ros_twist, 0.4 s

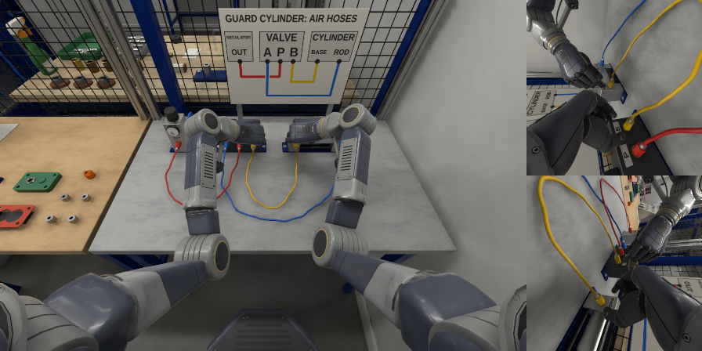R 657 -117 92, 63 0 -78, 0 100 0, 18, tips 15 24 124, 15 70 125, 6 44 73, -10 41 64, -22 39 58. L 655 35 91, 66 0 -75, -1 100 0, 17, tips 16 -24 124, 15 -70 125, 6 -43 74, -10 -41 65, -21 -40 59. Base. Head 0 52. Camera 110 0 595, 62 0 -79, 0 -100 0

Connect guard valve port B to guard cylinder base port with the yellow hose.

right_twist: {linear: {x: -0.148, y: -0.034, z: 0.120}, angular: {x: 0.00, y: 0.01, z: 0.00}}
right_gripper: {position: 0.018}
right_thumb: {thumb_x: 0.000, thumb_y: 0.000, thumb_z: 0.000}
right_index: {index_x: 0.000, index_y: 0.000, index_z: 0.000}
right_middle: {middle_x: 0.000, middle_y: 0.000, middle_z: 0.000}
right_ring: {ring_x: 0.000, ring_y: -0.003, ring_z: 0.001}
right_little: {little_x: -0.001, little_y: 0.000, little_z: 0.003}
left_twist: {linear: {x: -0.150, y: 0.036, z: 0.118}, angular: {x: 0.00, y: 0.00, z: 0.00}}
left_gripper: {position: 0.017}
left_thumb: {thumb_x: 0.000, thumb_y: 0.000, thumb_z: 0.000}
left_index: {index_x: 0.000, index_y: 0.000, index_z: 0.000}
left_middle: {middle_x: 0.000, middle_y: 0.000, middle_z: 0.000}
left_ring: {ring_x: 0.000, ring_y: 0.000, ring_z: 0.000}
left_little: {little_x: 0.000, little_y: 0.000, little_z: 0.000}
cmd_vel: {linear: {x: 0.000, y: 0.000}, angular: {z: 0.000}}
head: {pan: 0.00, tilt: 0.00}
